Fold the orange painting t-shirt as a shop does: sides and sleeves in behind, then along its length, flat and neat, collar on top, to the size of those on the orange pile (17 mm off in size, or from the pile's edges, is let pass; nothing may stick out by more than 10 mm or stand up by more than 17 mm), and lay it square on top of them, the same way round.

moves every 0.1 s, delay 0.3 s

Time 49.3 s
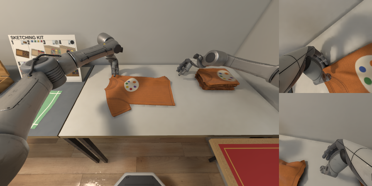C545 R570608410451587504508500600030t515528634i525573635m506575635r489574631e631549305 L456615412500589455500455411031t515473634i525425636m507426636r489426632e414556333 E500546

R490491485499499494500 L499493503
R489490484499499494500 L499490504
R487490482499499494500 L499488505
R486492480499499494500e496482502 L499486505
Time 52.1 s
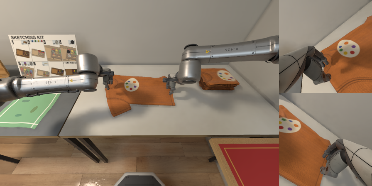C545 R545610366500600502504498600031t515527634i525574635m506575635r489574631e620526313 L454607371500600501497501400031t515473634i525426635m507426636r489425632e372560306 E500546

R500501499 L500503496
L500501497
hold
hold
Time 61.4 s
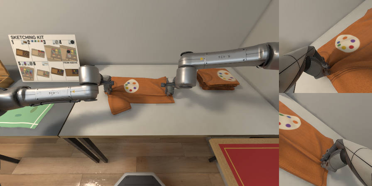C545 R544615367500600503503497600000t517542634i526555636m507555635r489551631e619529314 L453615370500600503496503400000t517460635i525448635m506446636r489448632e371565304 E500546

R501482507503500500500t502516494 L501482506503500500500t502480493
R501482508t502516494 L501482507t502480493
R501483508502500500500t502516494 L500483508502500500500t502480493
R501483509503500500500t502516494 L500483508503499500500t502480493
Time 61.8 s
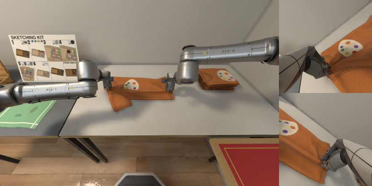C545 R544607370500600507503493600000t517543635i526555636m507555635r489551631e620525313 L453607373500600507497507400000t517460635i525448635m506446636r489448632e371562305 E500546

R500483509t502516494 L501483508503499500500t502480493
R500484509502499500500t502516494 L501483509502500500500t502480493e503490505
R501484510502499500500t502516494 L501484509502500500500t502480493
R501485509502500500500t502516494 L501485508502500500500t502480493
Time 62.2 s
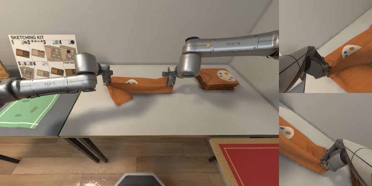C545 R544600375501599511502489599000t517543635i526555636m507555635r489551631e620522312 L454600377500599511498511401000t517460635i525448635m506446636r489448632e372559307 E500546

R500487508502500500500t502516494 L500486507502500500500t502480493
R500489506t502516494 L500489506t502480493
R500491504501500501500t502516494 L500492504501500500500t502480493
R500494503t502516494 L501494502t502480493
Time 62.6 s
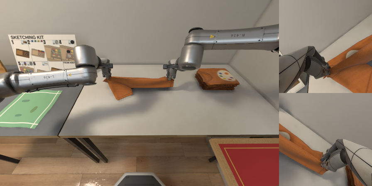C545 R544594379501599513502487599000t517543635i526555636m507555635r489551631e620520312 L454594381500599513498513401000t517460635i525448635m506446636r489448632e373555308 E500546

R500496502501500500500t502516494 L500495501t502480493
Rt502516494 Lt502480493
Rt502516494 Lt502480493
Rt502516494 Lt502480493
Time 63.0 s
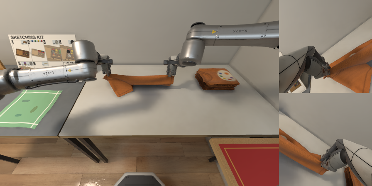C545 R544591381500599514502486599000t517543635i526555636m507555635r489551631e619519312 L454590383500599514498514401000t517460635i525448635m506446636r489448632e374554309 E500546

Rt502516494 Lt502480493
Rt502516494 Lt502480493
Rt502516494 Lt502480493
Rt502516494 Lt502480493
Rt502516494 Lt502480493
R501494499t502516494e498493501 L501494499t502480493e502495502
R501486499t502516494e498485501 L501486499t502480493e502486502
R500478499t502516494e498481501 L500478499t502480493e501481501
R500476498t502516494e499481501 L499476499t502480493e501481501
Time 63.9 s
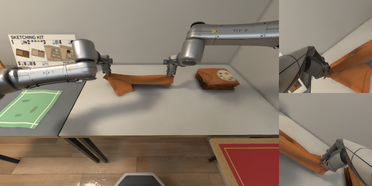C545 R544590382500599514502486599000t517543635i526555636m507555635r489551631e619518311 L454590383500599514498514401000t517460635i525448635m506446636r489448632e374553309 E500546

R500476499t502516494e499481501 L500476499t502480493e502480501
R500479499t502516494e499482502 L500479499t502480493e502481502
R500483499t502516494e498483503 L500483499t502480493e501483501
R500490499t502516494e498489503 L500490499t502480493e501489501
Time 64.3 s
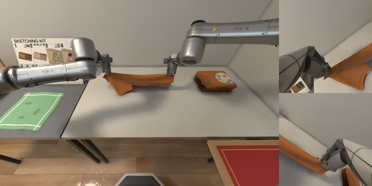C545 R544589382500599515502485599000t517543635i526555636m507555635r489551631e619518311 L454589383500599515498515401000t517460635i525448635m506446636r489448632e374553309 E500546

Rt502516494 Lt502480493
Rt502516494 Lt502480493
Rt502516494 Lt502480493
Rt502516494 Lt502480493
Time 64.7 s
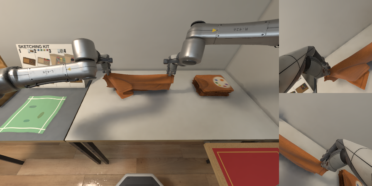C545 R544590382500599514502486599000t517543635i526555636m507555635r489551631e619519312 L454590383500599514498514401000t517460635i525448635m506446636r489448632e374553309 E500546

Rt502516494 Lt502480493
Rt502516494 Lt502480493
Rt502516494 Lt502480493
Rt502516494 Lt502480493
R500498499t502516494 L500498500t502480493
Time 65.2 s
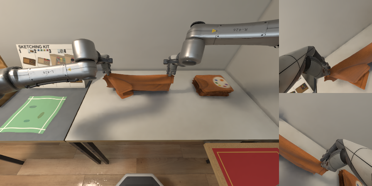C545 R544590382500599514502486599000t517543635i526555636m507555635r489551631e619518311 L454590383500599515498515401000t517460635i525448635m506446636r489448632e374553309 E500546

R500495500501500500500t502516494 L500496500501499500500t502480493
R501492502t502516494 L501493501t502480493
R501490504501500500500t502516494 L501490503501500500500t502480493
R501488505501500500500t502516494 L501487505t502480493
R500485507502500500500t502516494 L500485507502500500500t502480493
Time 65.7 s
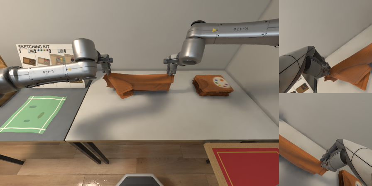C545 R544589382500599515502485599000t517543635i526555636m507555635r489551631e619518311 L454589384500599515499515401000t517460635i525448635m506446636r489448632e374553309 E500546

R500482509t502516494 L501483508t502480493
R501480511502500500500t502516494 L501480510502500500500t502480493
R502478513502500500500t502516494 L501478513503500500500t502480493
R502477516503500500500t502516494 L501476515503500500500t502480493
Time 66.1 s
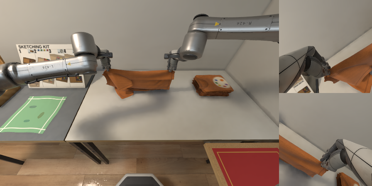C545 R544583386500599517502483599000t517543635i526555636m507555635r489551631e619516311 L454583387500599517499517401000t517460635i525448635m506447636r489448632e375550311 E500546

R501476518503499500500t502516494 L501476517503500500500t502480493
R500477519503499500500t502516494e497499503 L501476518503499500500t502480493e509489508
R500477520503500500500t502516494e492495505 L500478518503499500500t502480493
R501479520503500500500t502516494 L500478519503500500500t502480493
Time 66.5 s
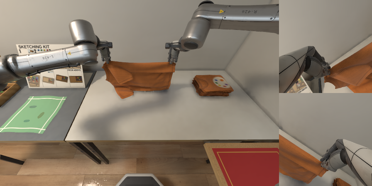C545 R545574392501598520501480598000t517543635i526555636m507555635r489551631e618514311 L455574393500598520498520402000t517460635i525448635m506447636r489448632e377547313 E500546

R500479521503500500500t502516494 L501479520503500500500t502480493
R501479522503500500500t502516494 L501479521503500500500t502480493
R501481523503500500500t502516494 L500480522503500500500t502480493
R501482523504500500500t502516494 L500482523503499500500t502480493
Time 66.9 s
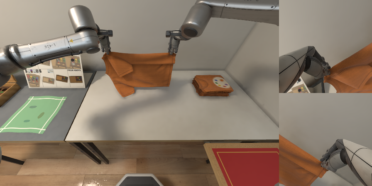C545 R545564403500597524501476597000t517543635i526555636m507555635r489551631e614511312 L455564404500597524499524403000t517460635i525448635m506447636r489448632e383542317 E500546

R500482524t502516494 L500482523503499500500t502480493
R500482524503500500500t502516494 L501482523503500500500t502480493
R501483524504500500500t502516494 L500483524504500500500t502480493
R501484525t502516494 L500485524t502480493e516494509
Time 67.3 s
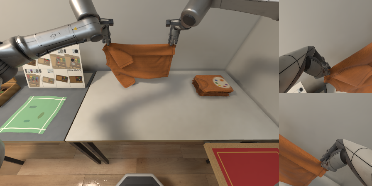C545 R545556414500596527501473596000t517543635i526555636m507555635r489551631e610511316 L455556414500596527500527404000t517460635i525448635m506447636r489448632e388539321 E500546

R500486525503499500500t502516494 L500486523503500500500t502480493e518493510
R500487523503499500500t502516494 L501486522503500500500t502480493e517497509
R500488521503500500500t502516494 L500488520503499500500t502480493e516497508
R500490518503500500500t502516494 L500490518503499500500t502480493
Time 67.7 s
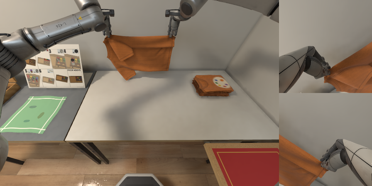C545 R546550426500595530500470595000t517543635i526555636m507555635r489551631e604512320 L455550426500595530499530405000t517460635i525448635m506447636r489448632e395536324 E500546

R500492515t502516494 L499492515t502480493
R500493513502500500500t502516494 L500493512502500500500t502480493
R500495510t502516494 L500495509502500500500t502480493
R500496506502500500500t502516494 L500496507t502480493
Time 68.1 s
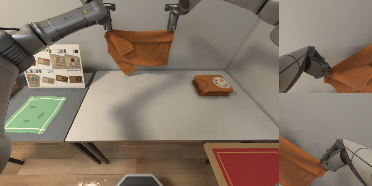C545 R546546434500595533499467595000t517543635i526555636m507555635r489551631e598513323 L455546434500594533500533406000t517460635i525448635m506447636r489448632e401534327 E500546

R500497503t502516494 L500496504t502480493
R500497501t502516494 L500497501t502480493
Rt502516494 L500498499501500500500t502480493
Rt502516494 Lt502480493
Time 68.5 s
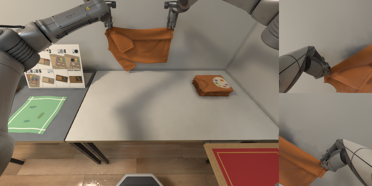C546 R546545438500594534499466594000t517543635i526555636m507555635r489551631e595514324 L455544438500594534500534406000t517460635i525448635m506447636r489448632e404534328 E500546

Rt502516494 L499499499t502480493
Rt502516494 Lt502480493
Rt502516494 Lt502480493
Rt502516494 Lt502480493
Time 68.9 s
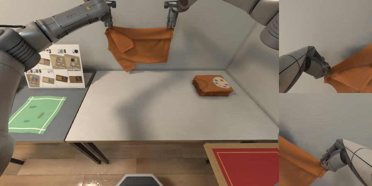C545 R546544439500594534499466594000t517543635i526555636m507555635r489551631e595514325 L455544439500594535500535406000t517460635i525448635m506447636r489448632e404534329 E500546

Rt502516494 Lt502480493
Rt502516494 Lt502480493
Rt502516494 Lt502480493
R500499499t502516494 Lt502480493
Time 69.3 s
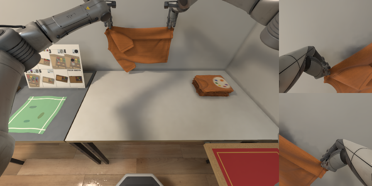C545 R546544439500594534499466594000t517543635i526555636m507555635r489551631e595514325 L455544439500594535500535406000t517460635i525448635m506447636r489448632e404534329 E500546

Rt502516494 Lt502480493
Rt502516494 Lt502480493
Rt502516494 Lt502480493
Rt502516494 Lt502480493
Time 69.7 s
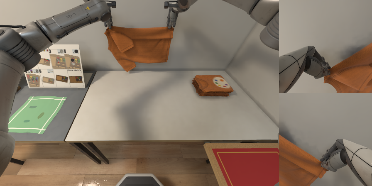C545 R546544439500594534499466594000t517543635i526555636m507555635r489551631e595514325 L455544439500594535500535406000t517460635i525448635m506447636r489448632e404534328 E500546

Rt502516494 Lt502480493
Rt502516494 Lt502480493
Rt502516494 L500499498t502480493
R500500497t502516494 L500500497t502480493
R500501496t502516494 L500502496t502480493
R500504494t502516494 L500505494499500500500t502480493
R500508491499501500500t502516494 L499508492t502480493
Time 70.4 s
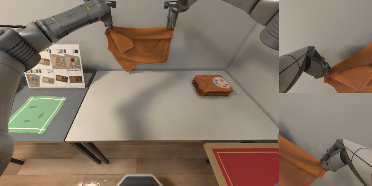C546 R546545439500594534499466594000t517543635i526555636m507555635r489551631e595514325 L455544438500594535500535406000t517460635i525448635m506447636r489448632e404534328 E500546

R500511488t502516494 L499511489t502480493
R500514486t502516494 L500514487t502480493
R500517483t502516494 L500517484t502480493
R501519481t502516494 L500520481499500499500t502480493
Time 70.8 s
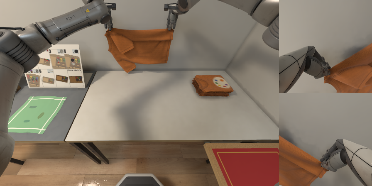C545 R546547437500594534500466594000t517543635i526555636m507555635r489551631e597514324 L455547437500594534500534406000t517460635i525448635m506447636r489448632e402535328 E500546

R500520479499499500500t502516494 L500521479t502480493
R500521479t502516494 L499521479499500500500t502480493e487510493
R500521479499500500500t502516494e509504496 L499521479t502480493
R500521478t502516494 L500520479t502480493
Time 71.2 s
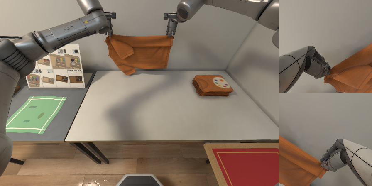C545 R546556429500594534500466594000t517543635i526555636m507555635r489551631e604515321 L455556429500594534500534406000t517460635i525448635m506447636r489448632e394542324 E500546

R500519478498500500500t502516494 L500520479t502480493
R500521478t502516494 L500521478498500500500t502480493
R500520479t502516494 L499520479t502480493
R500520478499500500500t502516494 L500521479t502480493
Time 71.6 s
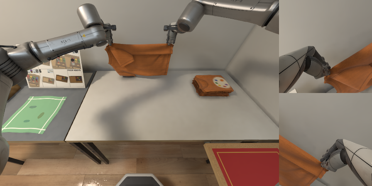C545 R546565420500594533500467594000t517543635i526555636m507555635r489551631e609516318 L455565420500594534500534406000t517460635i525448635m506447636r489448632e388546321 E500546

R500520477t502516494 L500521478499500500500t502480493
R500520478t502516494 L500520478t502480493
R500520478499500500500t502516494 L500519478t502480493
R500520478t502516494 L500520478499500500500t502480493
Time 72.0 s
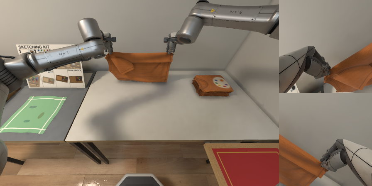C545 R546573413500595532500468595000t517543635i526555636m507555635r489551631e612517316 L455573413500595532500532405000t517460635i525448635m506447636r489448632e384550318 E500546

R500520478499500500500t502516494 L500520478t502480493
R500520478t502516494 L500520478499500500500t502480493
R500520477498500500500t502516494 L500520478t502480493e492509492
R500519477t502516494 L500520478498500500500t502480493
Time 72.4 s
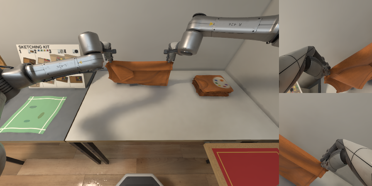C545 R546584402500595532500468595000t517543635i526555636m507555635r489551631e617521314 L455584402500595532501532405000t517460635i525448635m506447636r489448632e379557313 E500546

R500519478t502516494 L500519478t502480493
R500520478t502516494 L500519479t502480493
R499520478499500500500t502516494e501507501 L500520479t502480493
R499521478t502516494 L500521478t502480493
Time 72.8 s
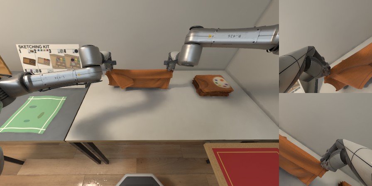C545 R546592393500595530500470595000t517543635i526555636m507555635r489551631e620524313 L455592393500595530501530405000t517460635i525448635m506447636r489448632e376561310 E500546

R500520478499500500500t502516494 L500521478499500500500t502480493
R500520478t502516494 L500520479t502480493
R500520478499500499500t502516494 L500520478t502480493
R500520478t502516494 L500520478499500501500t502480493
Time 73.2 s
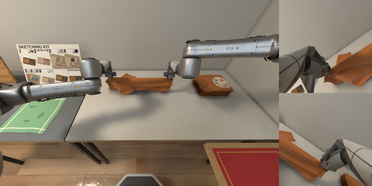C545 R546602384500596530500470596000t517543635i526555636m507555635r489551631e622528312 L455602383500595530501530405000t517460635i525448635m506447636r489448632e373568306 E500546

R500520477499500500500t502516494 L500520478t502480493e497509493
R500519477t502516494 L501519477499500500500t502480493e496509492
R500518476499500500500t502516494 L500517476t502480493
R500516475t502516494 L500516475499500500500t502480493
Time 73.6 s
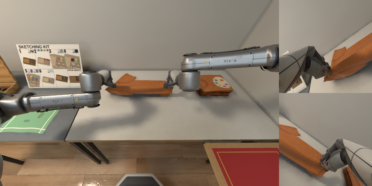C545 R546611374500596529500471596000t517543635i526555636m507555635r489551631e623533312 L455611374500596529500529404000t517460635i525448635m506447636r489448632e372573302 E500546

R500515474t502516494 L500516475t502480493
R500515474499500500500t502516494 L500516474499500500500t502480493
R500514474t502516494 L500515474t502480493
R500514474t502516494 L500513474499500500500t502480493e497510490
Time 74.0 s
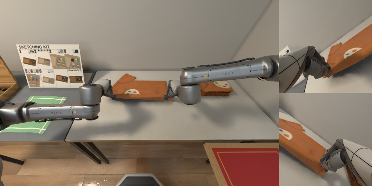C545 R546619364500596528500472596000t517543635i526555636m507555635r489551631e624539312 L455619364500596528500528404000t517460635i525448635m506447636r489448632e370579297 E500546

R500513473499500500500t502516494 L500513474t502480493e497509491
R500512473t502515494 L500512474t502480493e498510490
R500510476t502515494 L501510476499500500500t502480493
R499508479t502516494 L501508479t502480493
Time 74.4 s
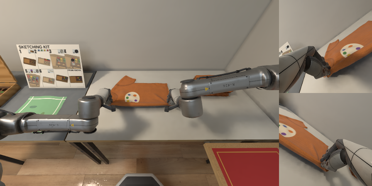C545 R546626353500596527500473596000t517543635i526555636m507555635r489551631e625544312 L455625353500596527500527404000t517460635i525448635m506447636r489448632e368584292 E500546

R500506483t502516494 L500507483t502480493
R500504487499500499500t502516495e498503503 L499504487t502480493
R500503491t502516495e497503502 L500503491t502480493
R500502494t502516494e498501502 L500502494t502480493
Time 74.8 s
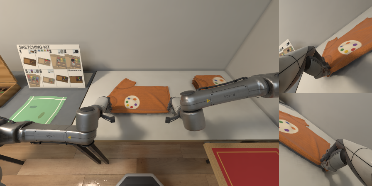C545 R546630343499596526500474596000t517543634i526555636m507555635r489551631e624549312 L455630343500596527501527404000t517460635i525448635m506447636r489448632e368589288 E500546

Rt502515494 Lt502480493
Rt502515494m499495498 Lt502480493
R500499499t502515494 Lt502480493
Rt502516494 Lt502480493
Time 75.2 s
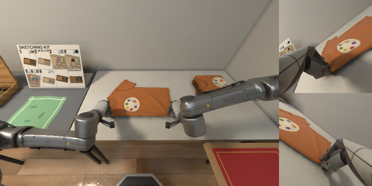C545 R546631340500597526500474597000t517543635i526555636m507556635r489551631e624550313 L455632340500596526501526404000t517460635i525448635m506447636r489448632e368590287 E500546

Rt502515494 Lt502481493m500505497
R500498498t501509496i498496498m500501499r500505501 L500498498499500500500t501487495i499503498m501500498r500495500
R500498498498500501500t499496499i500510501m500511500r500516501 L500497497497500500500t499501498i500490501m501489499r500488501
R500497498497500501500t498486500i500513499m500518500r500519500 L500497498497501500500t498511499i500485500m500479501r500484500
R500497498497500500500t497483501i500517500m500516501r500513499 L501498498497501501500t498514500i501479500m500482501r500482500
R500497497498500500500t498488501i499512500r500510499 L503497497t498512500i500484499e507521492
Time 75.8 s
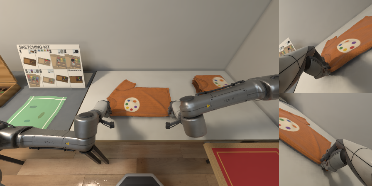C545 R546631340500597525500475597000t517543634i526556636m506556635r489554632e624549313 L455631340500597525501525403000t517460635i525448635m507445635r489446631e368589287 E500546

R500498497498500500500i499507500 L502496498497500500500t499505500i500492500m500497499e513548474
R500497497497500500500 L499497497497500500500t500501500e518554468
R500497497497500500500r500501500 L498498497498500500500e521547471
R500497498497500500500 L499498498498499500500e524540477
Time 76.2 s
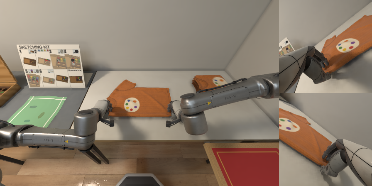C545 R546630339500598521500479598030t515527634i525573636m506573635r489573631e624547312 L456630339500598521499521402031t515473634i525426635m507426636r489426632e370598282 E500546

R500498498497500500500 L500498498498499501500e524534483
R500498498 L500498498499500501500e522527487
R500496499499500500500 L500497499499500500500e519522490
R500494499499500500500 L501493500499500500500e529526490
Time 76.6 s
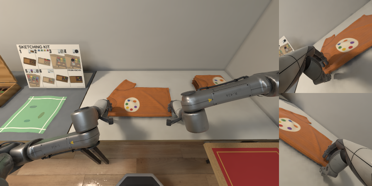C545 R546629338500599517500483599031t515527634i525574635m506574635r489575631e624545312 L455629338500599516500516401032t515473634i525425635m507425635r489425632e379616272 E500546

R500492499498500500500 L501491500499500501500e542534488
R500489500497500500500 L500489500498500501500e551534491
R501488501496500500500 L500488499496499501500e552528498
R500487502495500500500 L500488501495499500500e538514510
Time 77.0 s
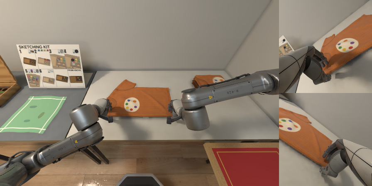C545 R546628338500599515500485599031t515527635i525574635m506574635r489575631e625543312 L455627338500599513499513401032t515473634i525425635m507425635r489425632e392628267 E500546

R500487504495500500500 L500487505495500500500e520501521
R499487511494500500500 L500486513495500501500e511492530
R500487519494500500500 L500487520495500501500e505487534
R500490522 L500491523496500501500e501488528
